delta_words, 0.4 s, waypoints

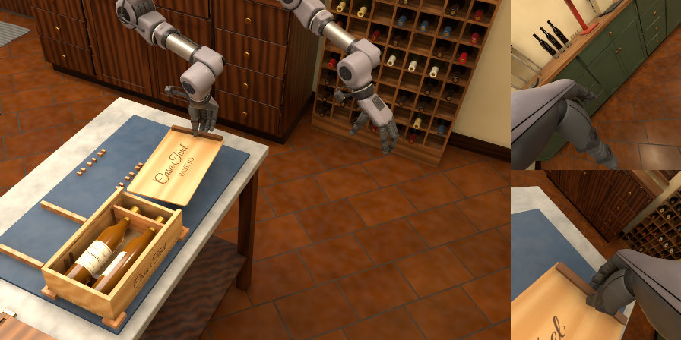R -132 1005 1266, -7 96 -26, 18 27 95, 9, tips 15 32 125, 21 57 126, 5 55 125, -11 52 122, -29 51 110. L 382 955 1184, 0 100 0, -78 0 63, 96, tips 15 12 123, 26 -105 124, 5 -106 125, -16 -106 122, -40 -102 103. Base. Camera 1115, 3 68 74, 100 -5 0

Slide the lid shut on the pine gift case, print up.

R left 5 near 10 tipaway 1 close 9t504531486i499482493m500496499r500494497l500500500 L right 0 B500500500
